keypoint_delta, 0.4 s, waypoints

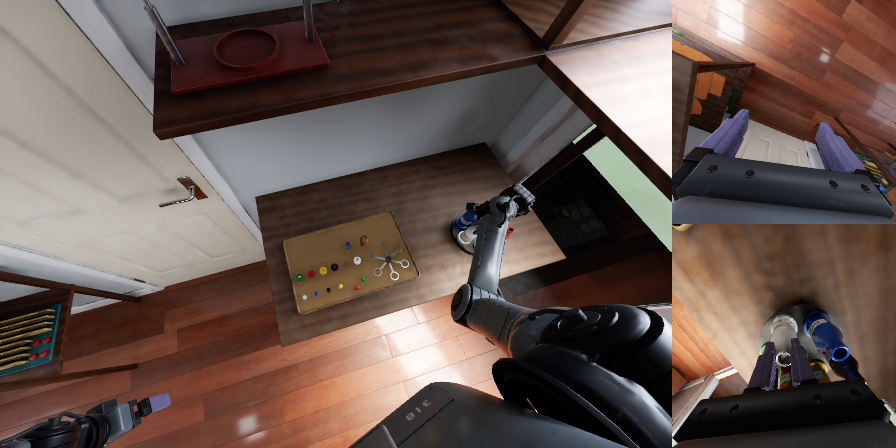R 514 813 353, 0 100 0, -1 0 100, 21. L -447 692 -168, 0 100 0, -85 0 -52, 94. Base. Head -31 66. Camera 944, 0 91 41, 100 0 0

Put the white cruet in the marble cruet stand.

R500502500500500488500500512 L499501500 B500500500 E501500
